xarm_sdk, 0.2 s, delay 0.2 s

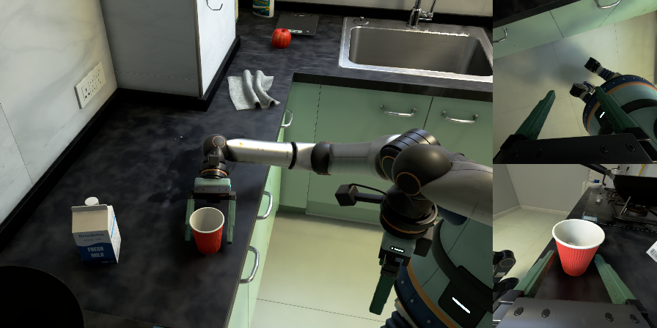R 409 -429 24, 53 75 -39, 81 -58 -1, 80. L 301 -64 202, 0 -3 -100, -82 -58 2, 80. Camera 705 174 782, -42 -65 -63, -84 55 0
right.set_servo_cartesian([409.3, -429.5, 23.8, -178.6, -66.8, 53.1])
right.set_gripper_position(850)
left.set_servo_cartesian([300.6, -64.2, 202.2, 178.9, -1.2, -54.8])
left.set_gripper_position(847)

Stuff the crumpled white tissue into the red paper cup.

right.set_servo_cartesian([393.9, -451.6, 36.4, -178.7, -66.8, 53.2])
left.set_servo_cartesian([300.6, -64.2, 202.1, 178.9, -1.2, -54.8])
